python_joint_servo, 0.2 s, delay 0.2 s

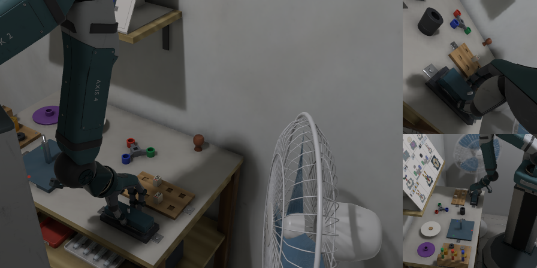R joints 82 60 135 -53 -19, 111 -366 39, -19 -7 -98, 39 -92 -1, 29, tips 15 25 124, 24 70 125, 5 70 125. Torso joints 777. Camera -525 -35 785, 62 -52 -59, -62 -79 4
arm.servo_j([1.440, 1.044, 2.364, -0.930, -0.333])
arm.gripper.move(0.029)
arm.move_thumb(0.015, 0.025, 0.124)
arm.move_index(0.024, 0.070, 0.125)
arm.move_middle(0.005, 0.070, 0.125)
torso.move(0.777)

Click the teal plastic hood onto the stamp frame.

arm.servo_j([1.441, 1.070, 2.359, -0.973, -0.335])
arm.gripper.move(0.015)
arm.move_thumb(0.019, 0.064, 0.107)
arm.move_index(0.021, 0.049, 0.118)
arm.move_middle(0.005, 0.050, 0.117)
